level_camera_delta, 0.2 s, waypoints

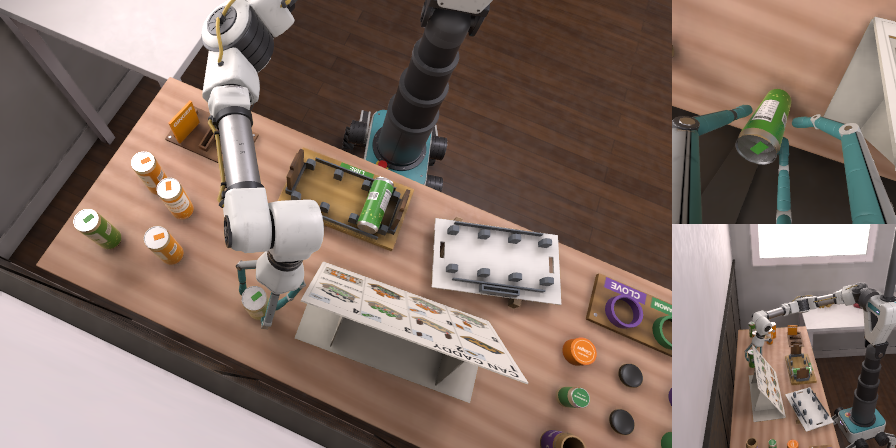R -73 915 147, -20 94 -27, 81 0 -59, 53, tips 0 -58 199, 17 10 199, -17 10 199. Base. Camera 991, 7 94 34, 100 -7 0

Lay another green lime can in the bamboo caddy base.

R500506500500500500500t500500500i500500499m500500500 B500500500
